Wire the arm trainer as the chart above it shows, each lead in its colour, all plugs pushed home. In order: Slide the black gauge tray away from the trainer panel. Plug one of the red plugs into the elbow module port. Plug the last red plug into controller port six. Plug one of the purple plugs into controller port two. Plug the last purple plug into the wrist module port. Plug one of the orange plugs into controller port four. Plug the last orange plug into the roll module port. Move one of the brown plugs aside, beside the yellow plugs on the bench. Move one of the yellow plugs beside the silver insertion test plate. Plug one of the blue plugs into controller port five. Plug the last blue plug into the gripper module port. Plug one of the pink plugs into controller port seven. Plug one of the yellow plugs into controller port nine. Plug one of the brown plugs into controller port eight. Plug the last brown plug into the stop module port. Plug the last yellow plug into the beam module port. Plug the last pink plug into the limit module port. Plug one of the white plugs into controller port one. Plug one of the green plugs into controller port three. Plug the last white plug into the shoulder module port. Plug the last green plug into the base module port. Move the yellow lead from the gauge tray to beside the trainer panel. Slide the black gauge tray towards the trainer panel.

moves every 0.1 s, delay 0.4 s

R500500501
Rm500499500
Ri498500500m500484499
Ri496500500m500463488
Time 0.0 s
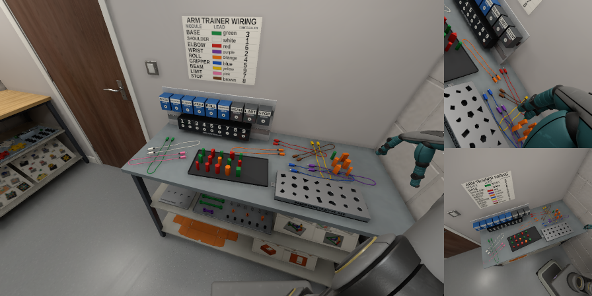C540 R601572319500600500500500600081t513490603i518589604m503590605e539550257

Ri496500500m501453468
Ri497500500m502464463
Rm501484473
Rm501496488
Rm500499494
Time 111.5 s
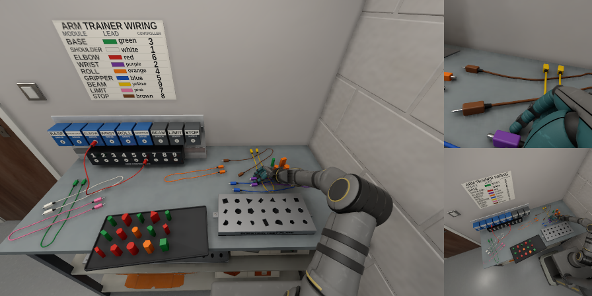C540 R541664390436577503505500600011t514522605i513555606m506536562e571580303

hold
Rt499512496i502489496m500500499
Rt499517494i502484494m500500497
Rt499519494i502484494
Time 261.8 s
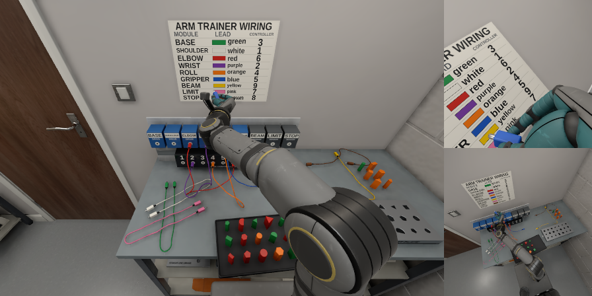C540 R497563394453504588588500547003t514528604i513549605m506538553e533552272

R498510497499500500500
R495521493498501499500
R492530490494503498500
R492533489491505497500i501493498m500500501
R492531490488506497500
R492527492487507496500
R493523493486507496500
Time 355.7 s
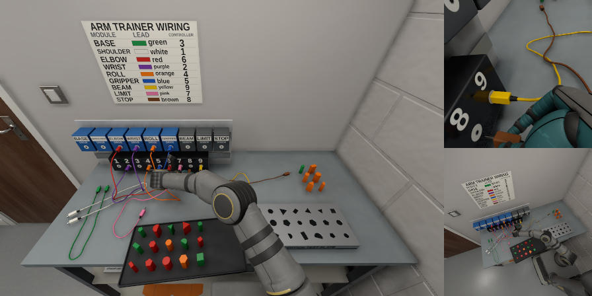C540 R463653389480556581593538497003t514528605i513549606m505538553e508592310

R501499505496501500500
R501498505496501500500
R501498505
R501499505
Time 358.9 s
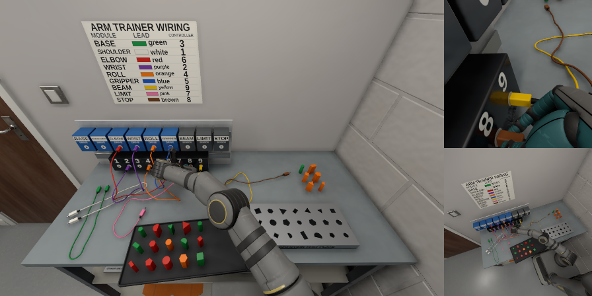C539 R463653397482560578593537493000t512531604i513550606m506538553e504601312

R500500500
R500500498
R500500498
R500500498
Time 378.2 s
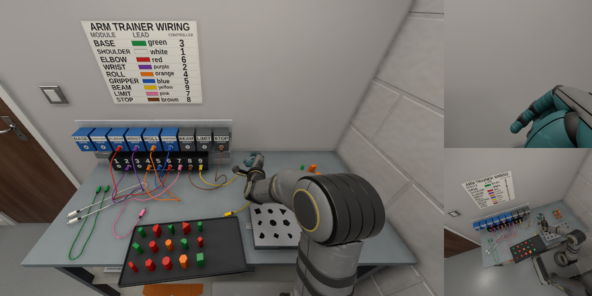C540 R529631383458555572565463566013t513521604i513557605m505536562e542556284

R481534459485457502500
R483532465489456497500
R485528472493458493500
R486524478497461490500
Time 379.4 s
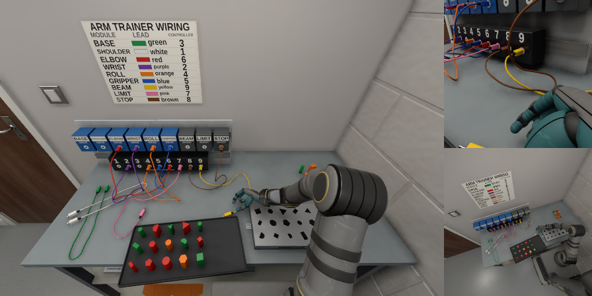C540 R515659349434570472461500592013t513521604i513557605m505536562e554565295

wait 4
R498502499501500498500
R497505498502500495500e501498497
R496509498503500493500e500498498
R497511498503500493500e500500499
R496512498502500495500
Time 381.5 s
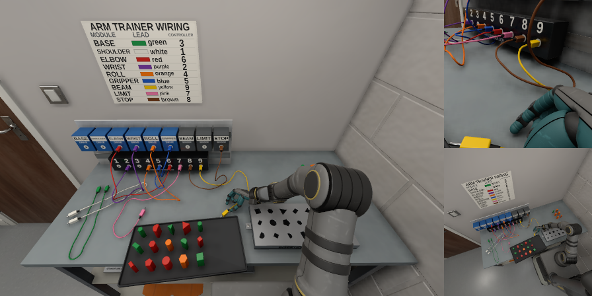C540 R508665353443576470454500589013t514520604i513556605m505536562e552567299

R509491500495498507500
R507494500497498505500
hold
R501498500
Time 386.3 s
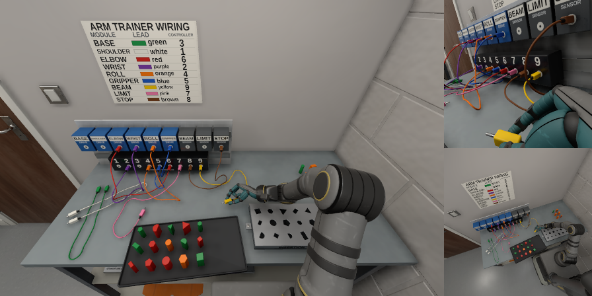C540 R509648351419550471461491592002t513529604i513551605m505538555e556566296

R505471513503518510500
R505472513503518510500
R504472515504518509500
R504473515504519509500
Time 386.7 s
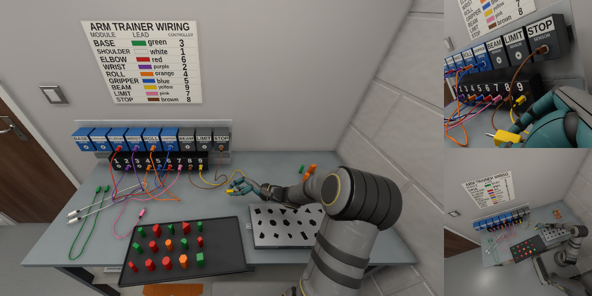C540 R510638355409540489481485597002t513529604i513551605m505538555e556562291

R503473516504519508500
R503474516504519508500
R502474517504519507500
R501475518504520506500
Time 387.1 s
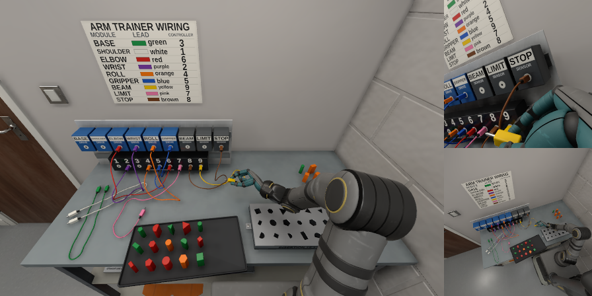C540 R511629360405530509503480598002t513529604i513551605m505538555e553559286

R501475519504520505500
R500477519504520505500t502507498i501493498
R500480517503517504500t502508498i501492498
R500484514502514503500t502510497i502490497m500500499
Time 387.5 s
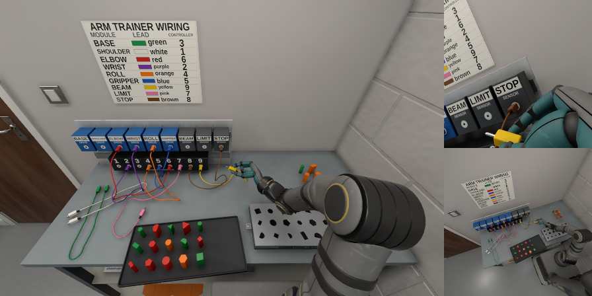C540 R512621365407522528523477595002t513529604i513551605m505538555e551556283

R500490509501509502500t501511497i502489497
Rt500506498i501493498m500500499
Ri500494498
hold
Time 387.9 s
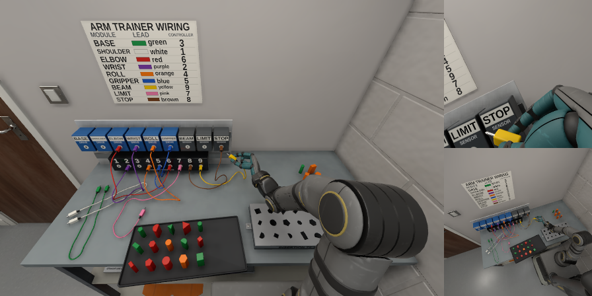C540 R513613372415516549545475586002t514529604i513550605m505538554e546554278

Rm500500501
hold
hold
R501500500
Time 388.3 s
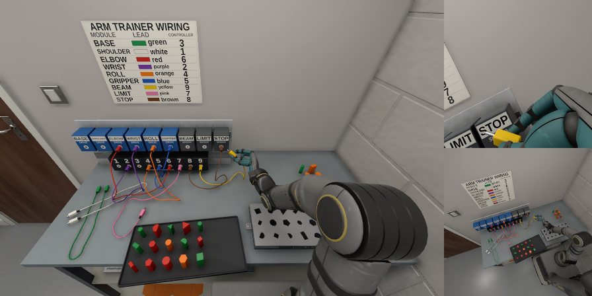C540 R513612374416515553549475584002t514529604i513550605m505538554e545554278

hold
hold
R501500500
hold
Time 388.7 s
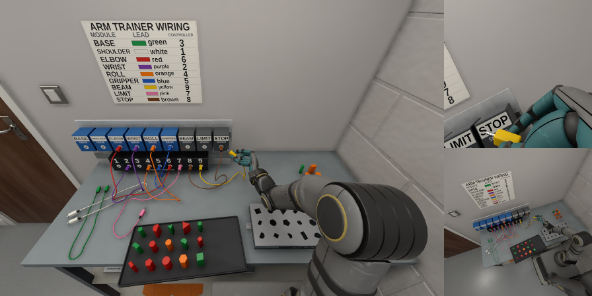C540 R513612374416515553549475584002t514529604i513551605m505538554e545554278

B499504500
B498514500
B495530500
B492544500
R497500500 B490554500
B490559500
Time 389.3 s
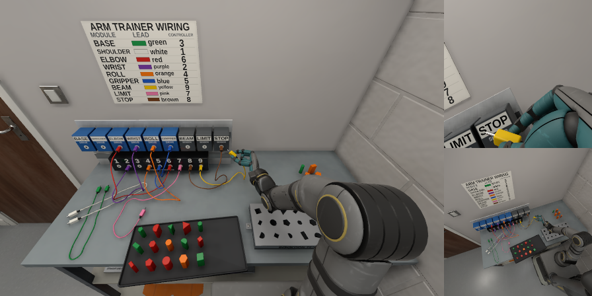C540 R512612373416515553549475584002t514529604i513551605m505538554e544554278

B490558500
B491551499
B493540499
B495525500
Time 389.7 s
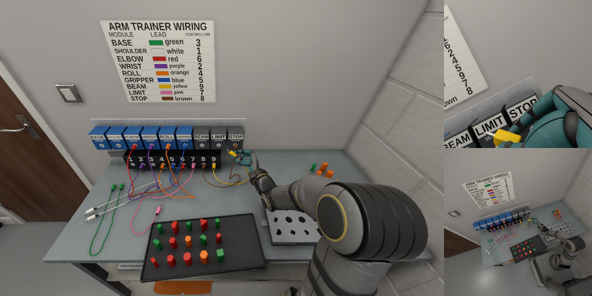C540 R513612374416515553549475584002t514529604i513551605m505538554e545554278

hold
hold
hold
hold
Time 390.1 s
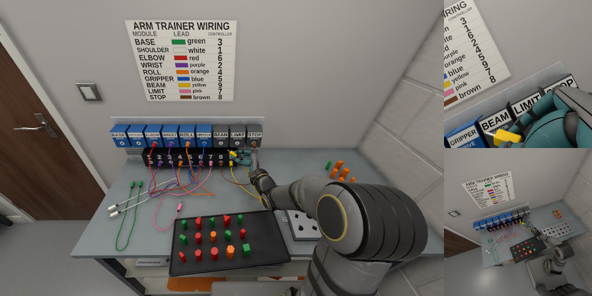C540 R513612374417515553549475584002t514529604i513551605m505538554e547554278

hold
hold
hold
hold
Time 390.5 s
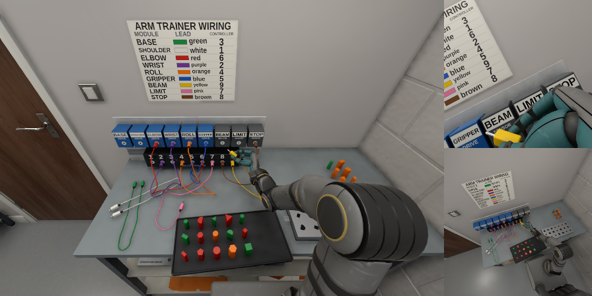C540 R513612374416515553549475584002t514529604i513551605m505538554e545554278

R500501506500504500500
R500501513499508500500
R499502520498513499500
R499502524498517499500
R498503525497519499500i501493498
R498504525496520499500t500508498i501491497
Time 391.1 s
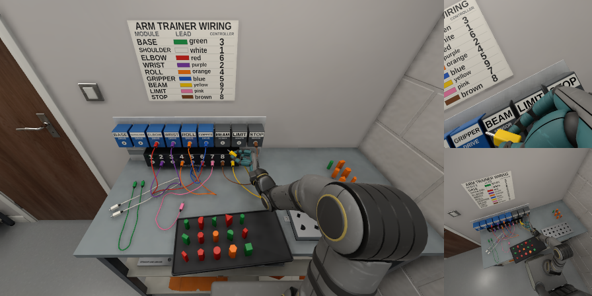C540 R513612374417515554550475583002t514529604i513551605m505538554e545554279

R499504523495519498500t500509498i501490497m500500499
R499504521494519498500t501511497i502489496
R498504519493519498500t501512496i502488495
R498505517492519499500t501513495i502486495m500500499
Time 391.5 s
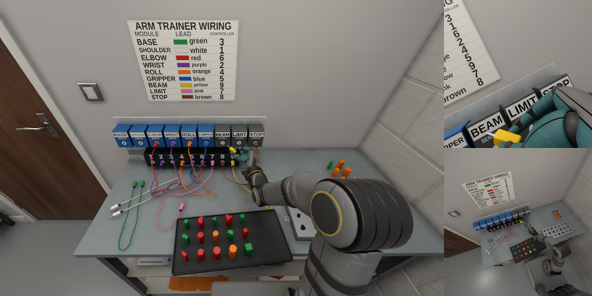C540 R513613382429517568564476573002t514529604i513550605m505538555e543555282

R498505514492519499500i502487495
R498505512492518499500
R498505509491518500500t501512496i502488496
R497505507491518500500t500507498i501492498
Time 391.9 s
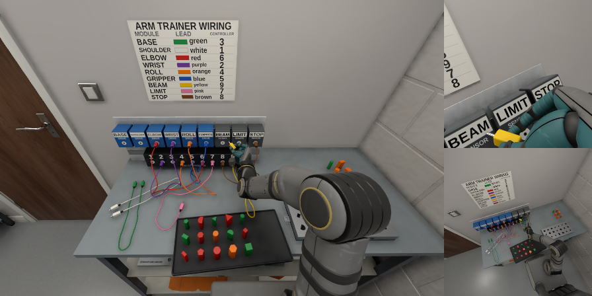C540 R513614390445523580578479559002t513529605i513550605m505538554e541557286

R496506504490518501500t500505498i501494498
R494506502489517501500t500505499m500500501
R491506500488516502500
R488506500487515502500t501507498
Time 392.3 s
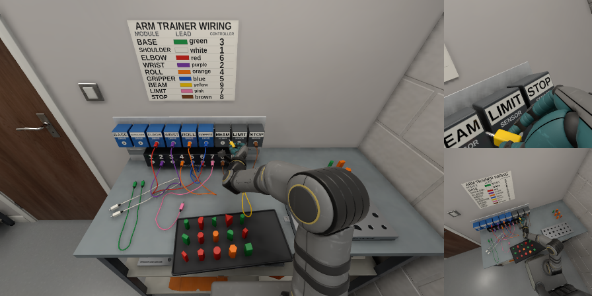C540 R513616394461530587587483546002t513529604i513550605m506538553e539558289

R485506499487515502500
R483507499486514503500
R481507498486514504500
R481506499486513504500
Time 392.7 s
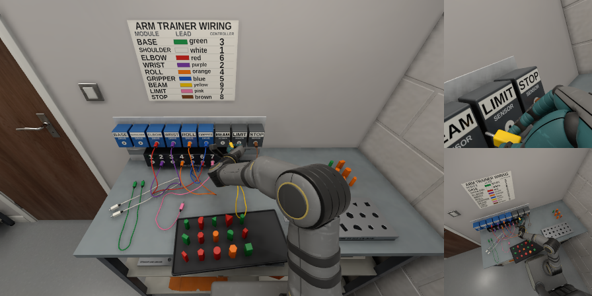C540 R511619395479542589596489528003t513528605i513550605m506538554e535561293

R483505503489511504500
R488504509492508503500
R494503509495504502500m500500501
Rt500507498i501492498
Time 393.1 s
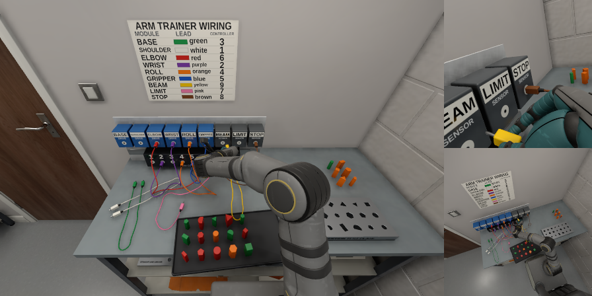C540 R507621394490553584599495515002t513529604i513550605m506538554e532564297

R500500502t501506498i501494498m499500500
hold
hold
Rm501500500
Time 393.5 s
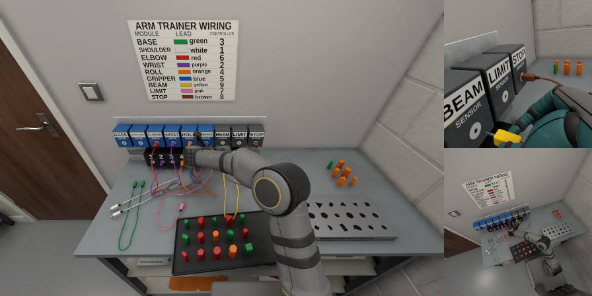C540 R502623396497562578600500504002t513529604i513550605m506537554e528570303

hold
R501499501
R501499502498501500500
R501499502497501500500
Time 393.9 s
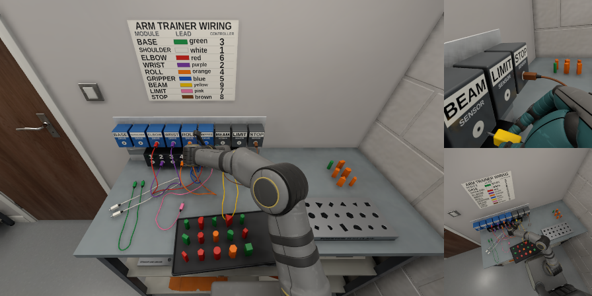C540 R502623396496562578600500504002t514529604i513550605m506538554e528570303

R501499502496501500500
R501498503496501500500
R501498503495501500500
R501498503495502500500
R501499503495501500500
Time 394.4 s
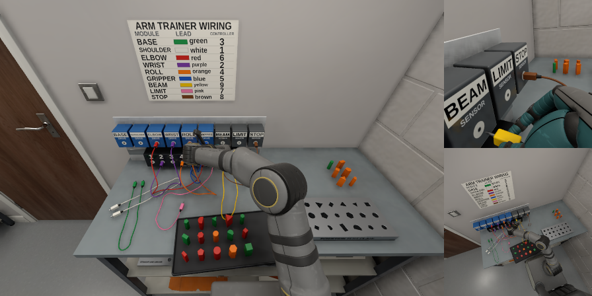C540 R502623397497564577600500504002t514529604i513550605m506538554e528571304

R501498503496501500500
R501499503496501500500
R501499502496501500500
R501499502496501500500
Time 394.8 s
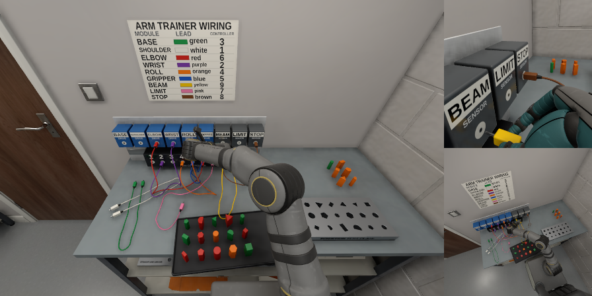C540 R502623398498568573600500502002t514529604i513550605m506538554e527572305

R501498503497501500500
R501499504
R501499506
R501500506
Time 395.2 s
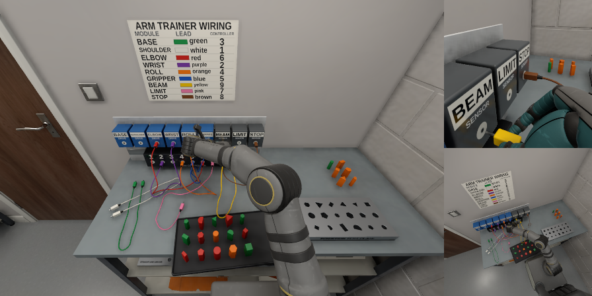C540 R502623398499571570600500501002t514529604i513550605m506538554e527573306

R501499505
hold
hold
R501500502t500507498i501493498
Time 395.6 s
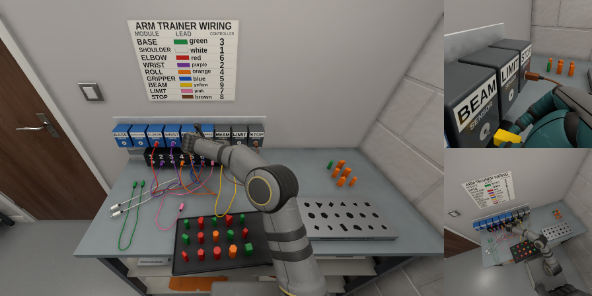C540 R502622400500573569600500500002t514529604i513550605m506538554e526575307

Rt500508498i501492498
Rt501510497i501490497m500500499
Rt502511497i502489496
Rt502512497i502487496
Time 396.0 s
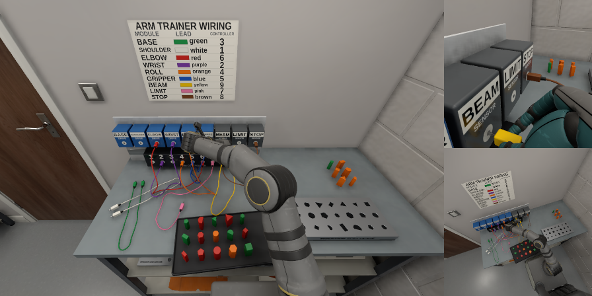C540 R502622400500573569600500500002t513529604i513550605m506538554e526576308

Rt503515495i503484494
Rt503522491i504478490
R501500503t503523490i504477489
R501500505t503523490
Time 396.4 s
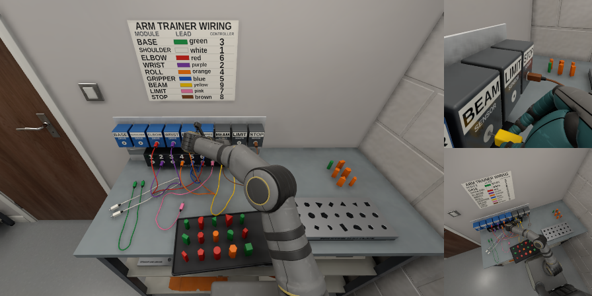C540 R502622401500573569600500500002t513529604i513550605m506538553e526576308

R500500507i504476488
R500500508
R499501509
R499500509
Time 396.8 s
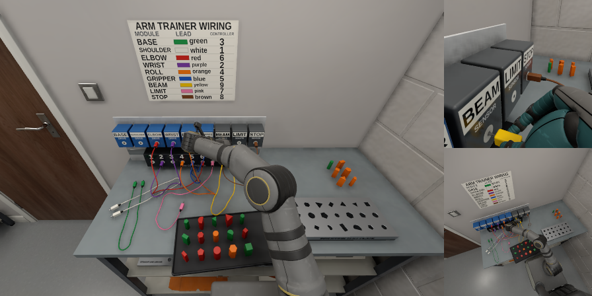C540 R502622401500573569600500500001t513530604i514550605m506538553e526576308

R499501509t506523490i505477489
R499501509
R500502509
R499502509
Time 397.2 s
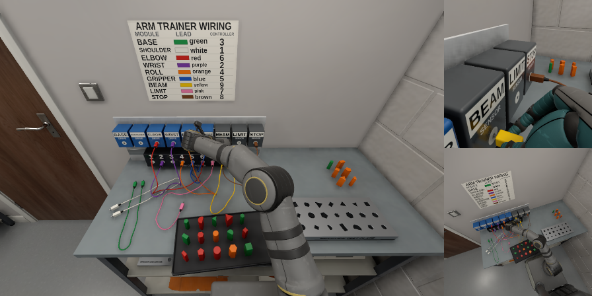C539 R502622403500573569600500500001t511530604i513550605m506538553e525578310

hold
R499501506
hold
R500501506
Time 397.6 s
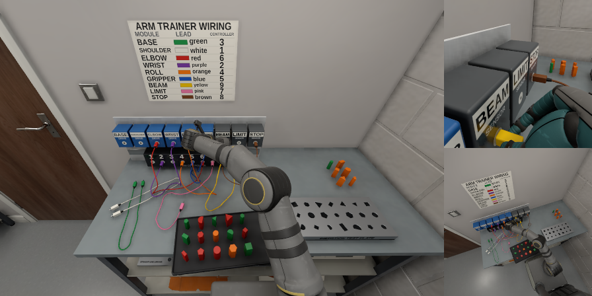C539 R502622404500573569600500500001t512531604i513550605m506538553e524579310

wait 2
R500501503
R501500500
R501500498
R501500498
hold
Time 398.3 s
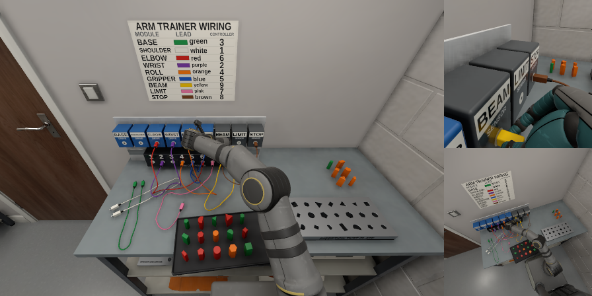C539 R502622404500573569600500500000t512531604i513550605m506538553e524579310

hold
Rt504516494i503483493m499500499
R500499501t504510497i502489496
hold
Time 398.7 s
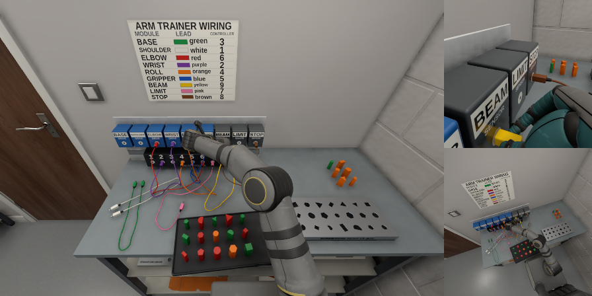C540 R502622403500573569600500500001t513530604i513550605m506538553e525578309

hold
Rt503513496i502486495
Rt504515495i503484494
Rt504518493i503481492
Rt504520492i504479491
R501499502500500500500t502510497i500489496
Rt499500500i498498499
Rt500499500i499501500
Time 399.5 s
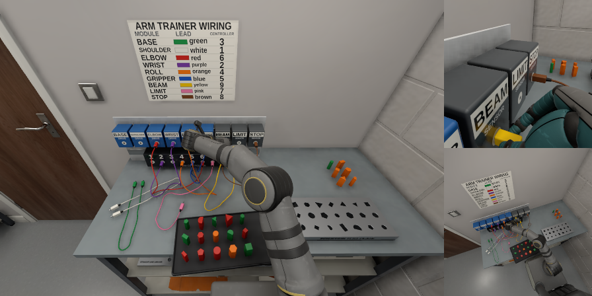C540 R502622403500573569600500500001t514530605i513550605m505538552e525578309

Rt500498500i499502500
Rt501498500i499502500
Rt501497500i500502500
Rt500493500i500506500m500499504
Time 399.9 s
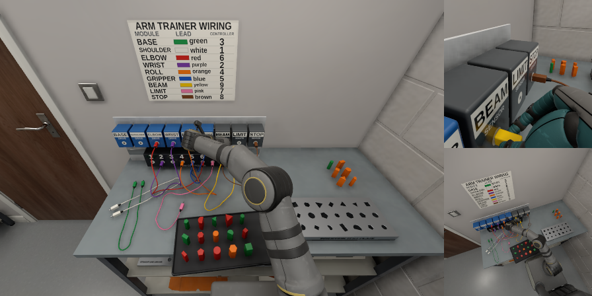C540 R502622403500573569600500500003t513529605i514551606m505538552e525578309

Ri500504500m500499503
Rm500499506
Rm500500505
Rm500500505
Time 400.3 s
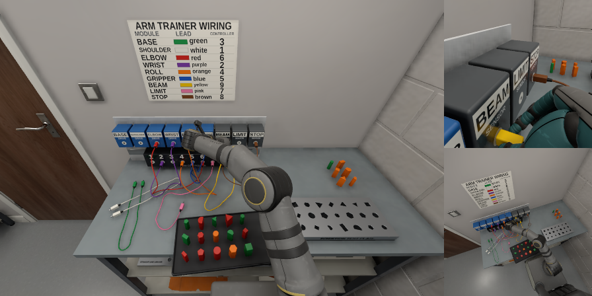C540 R502622403500573569600500500006t514527605i513553606m505538552e525578309

Rm500500504
Rm500500502
Rm500501502
hold
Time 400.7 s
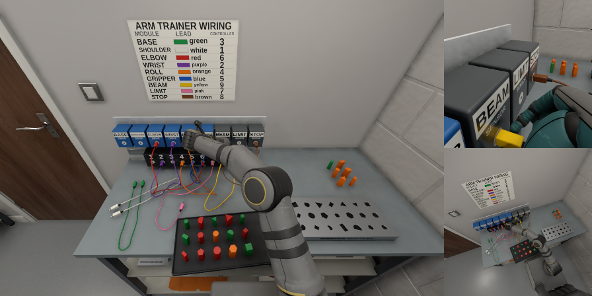C540 R502622403500573569600500500013t513521605i513558606m505536559e525578309

hold
R501490493
R500480485499499500500
R499471467498497500500
R496472451496496500500
R488484438494497500500
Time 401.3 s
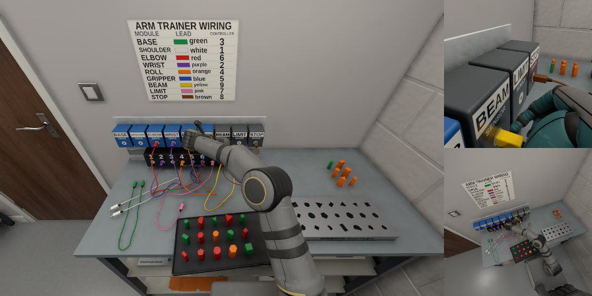C540 R502622403500573568600500500014t513521605i513558606m505537563e525578309

R477499433493500501500
R463516437493503501500
R453527444493505502500
R447536451494506502500
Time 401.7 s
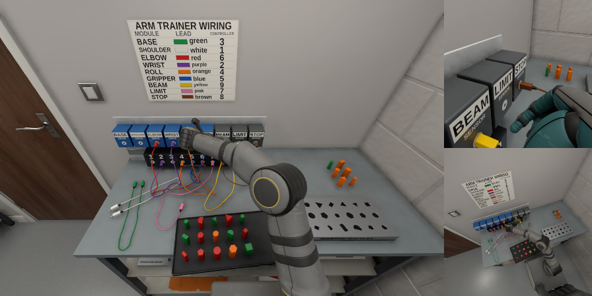C540 R500614390497575566600500504014t513521605i513558606m505537563e529567300

R445540454495506502500
R446544455497506501500
R449546455499506500500
R452550455501506500500
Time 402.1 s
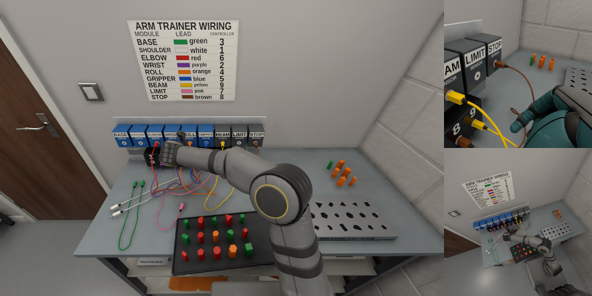C540 R486620371498579561600502500014t513521605i513558606m505537563e524566297

R455553457503506499500
R459554460505505498500
R464553465506505497500
R472545472506503498500
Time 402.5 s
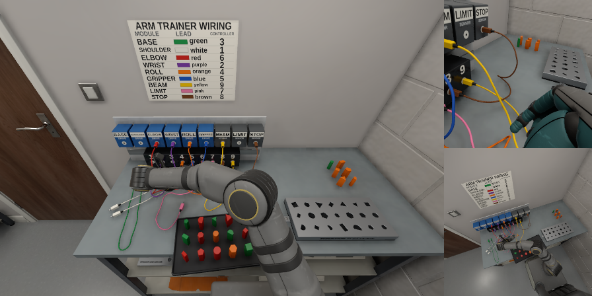C540 R469635356502580560600503493014t513521605i513558606m505537563e511575300

R480534480505503498500
R489520488
hold
hold
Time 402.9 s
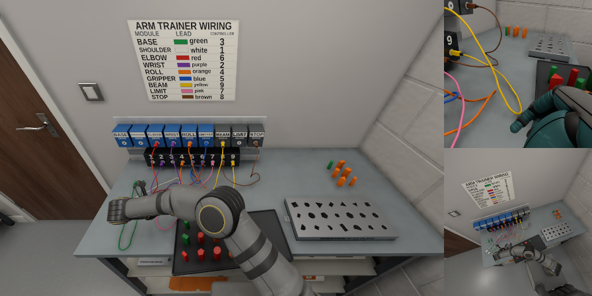C540 R456653344508576564599500487014t513521605i513558606m505537563e497589299

hold
hold
R505503510500501500500
R510506519500502500500
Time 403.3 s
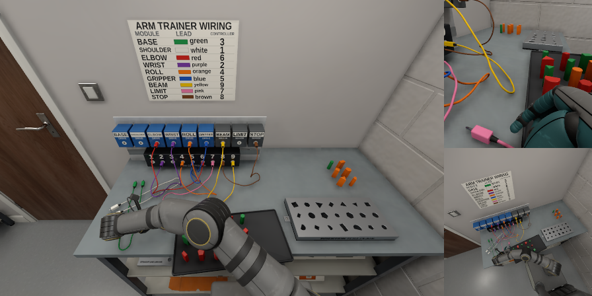C540 R453658341510575566599500486014t513521605i513558606m505537563e493593298

R513511526500503500500
R513513526
R510515519500502500500
R507515512
R504510506
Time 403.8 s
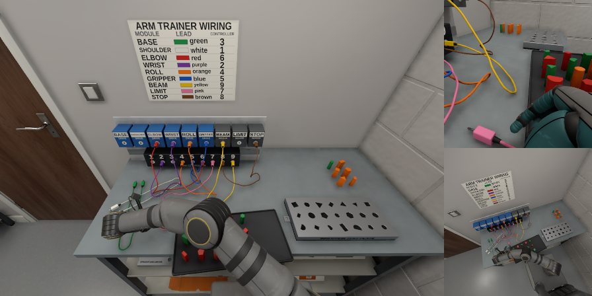C540 R455659345511575566599500484014t513521605i513558606m505537563e493595300

hold
R502501501
Rt499500500
hold
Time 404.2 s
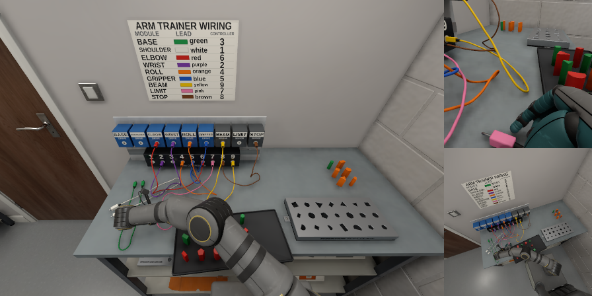C540 R458664351512575565598499482014t513521605i513558606m505537563e494599301

hold
Rt499506500i500494500
hold
Rt499506500i500494500
Rt499506500i500493500
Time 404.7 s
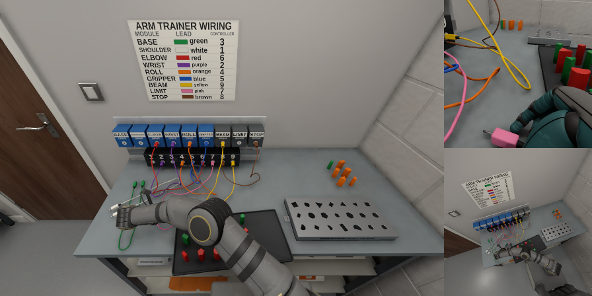C540 R458665351512575565598500482014t514521605i513558606m505537563e494598302

Rt499506500i501494500
Rt499506499i501493499
Rt499505498i501494498
Rt499510496i501489496m500500498
